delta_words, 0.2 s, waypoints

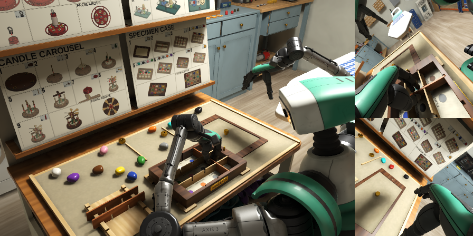R 316 524 1112, -2 100 1, -72 -2 69, 96, tips 15 -12 123, 21 106 124, 4 106 125, -13 107 122, -28 104 102. L 121 663 865, 5 100 4, -71 7 -70, 8, tips 15 -35 124, 24 -58 126, 7 -58 125, -10 -43 56, -22 -41 51. Base. Camera 709, 0 50 87, 100 -1 0

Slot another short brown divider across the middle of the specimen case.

R right 0t500500500i500500500m500500500r500500500l500500500 L left 7 up 27 near 5 ccw 3 open 4t500502500i500497500m499498500r500501505l501501503 B500500500
